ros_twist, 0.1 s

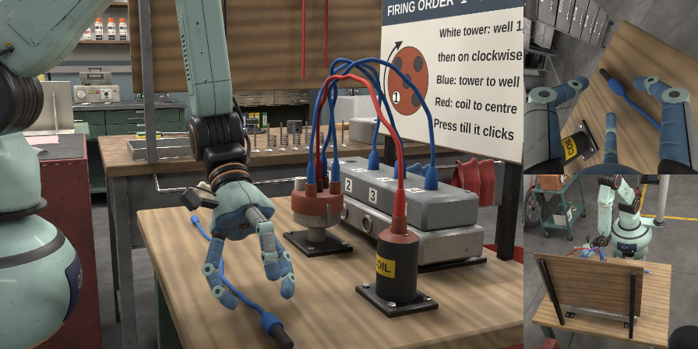R 307 -285 51, 4 -73 -68, -2 68 -74, 73, tips 0 -44 147, 38 22 147, -38 22 147. Base. Camera 102 -856 326, 33 92 -21, 94 -34 -1

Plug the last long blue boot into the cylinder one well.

twist: {linear: {x: 0.005, y: -0.035, z: -0.051}, angular: {x: 0.00, y: 0.00, z: -0.04}}
gripper: {position: 0.068}
thumb: {thumb_x: 0.000, thumb_y: 0.061, thumb_z: 0.001}
index: {index_x: -0.050, index_y: -0.030, index_z: 0.000}
middle: {middle_x: 0.051, middle_y: -0.031, middle_z: 0.000}
cmd_vel: {linear: {x: 0.000, y: 0.000}, angular: {z: 0.00}}
